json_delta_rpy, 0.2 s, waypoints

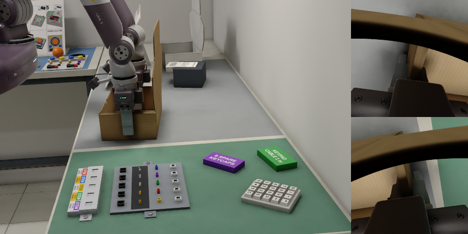R 461 -142 34, 0 1 -100, 0 -100 -1, 16. L 462 89 25, 0 2 -100, -1 -100 -2, 13. Base. Camera 644 -1332 513, -4 94 -35, 100 3 -4

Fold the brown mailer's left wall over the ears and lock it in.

{"right": {"position": {"x": 0.0, "y": -0.7, "z": -0.5}, "rotation": {"roll": -0.3, "pitch": 0.4, "yaw": 1.1}, "grip": 0.00}, "left": {"position": {"x": -0.4, "y": 2.7, "z": -0.5}, "rotation": {"roll": -1.0, "pitch": 0.2, "yaw": 0.0}, "grip": 0.08}, "base": {"forward": 0.2, "left": -0.9, "turn_left": 0.0}}
